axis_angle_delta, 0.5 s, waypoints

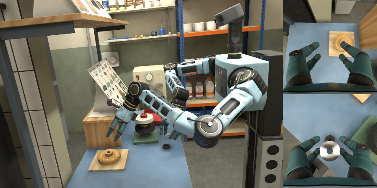R 394 59 71, 37 33 -87, 68 -74 1, 46, tips 19 -31 131, 19 31 131, -19 33 131, -19 -33 131. L 631 237 194, 57 0 -82, 0 -100 0, 51, tips 19 34 131, 19 -34 131, -19 -34 131, -19 34 131. Base. Camera 426 1066 611, 8 -95 -29, -99 -6 -9

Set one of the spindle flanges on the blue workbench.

right position: 0.9 0.9 -1.0; gripper: 4.6; thumb: 0.0 0.0 0.0; index: 0.0 0.1 0.0; middle: 0.0 -1.5 -0.3; ring: 0.0 1.5 -0.3
left position: 0.1 0.0 0.0; gripper: 5.1; thumb: 0.0 0.0 -0.1; index: 0.0 0.0 0.0; middle: 0.0 0.0 0.0; ring: 0.0 0.0 0.0
base: 0.1 0.0 0.0
